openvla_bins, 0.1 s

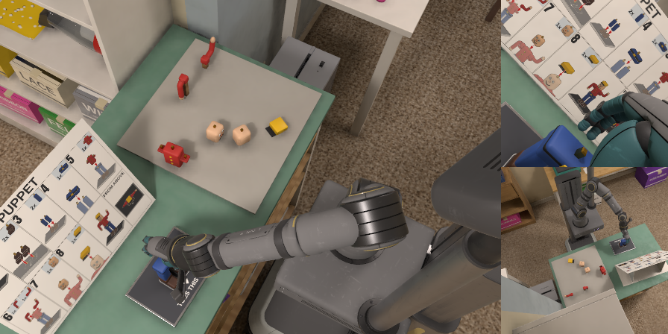R -187 199 1089, -4 44 90, -85 -49 20, 52, tips 12 7 105, 18 72 106, 3 71 105. Base. Camera 1198, 3 -45 -89

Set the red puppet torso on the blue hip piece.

133 116 123 126 133 140 164 128 128 128 128 128 128 128 128 128 128 128 128
